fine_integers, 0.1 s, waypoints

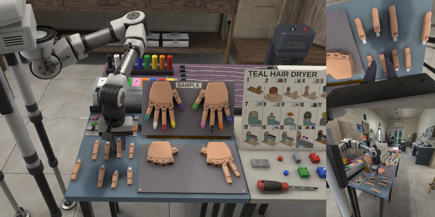R 433 -294 922, 1 0 -100, -97 26 -1, 25. Base. Camera 350 -989 1665, 26 73 -64, 95 -32 2
43323,-29386,92153,-19070,24876,-47,2503,0,0,0

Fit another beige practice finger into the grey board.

38172,-27625,92043,-19669,24481,10,2503,0,-41,-1
